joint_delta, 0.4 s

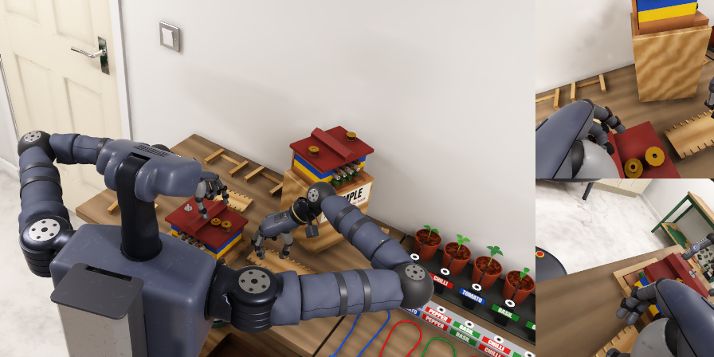R joints 91 69 -87 121 121 -69 -54, 379 -196 93, 0 0 -100, -19 98 0, 36, tips 15 21 124, 24 72 125, 6 72 125, -10 40 66, -22 39 60. L joints 96 39 -87 125 70 -58 82, 442 -17 150, -15 -41 -90, -94 34 0, 46, tips 15 -5 124, 15 -88 125, 6 -43 75, -10 -40 66, -21 -39 60. Torso joints 619. Base. Camera -672 -394 1153, 78 17 -61, 26 -96 7

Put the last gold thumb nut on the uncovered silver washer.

R500500500500500500500501t500500500i500500500m500500501r500500500l500501500 L486500493505475503513483t500491500i500510500m500500500r500500500l500500500 B500500500
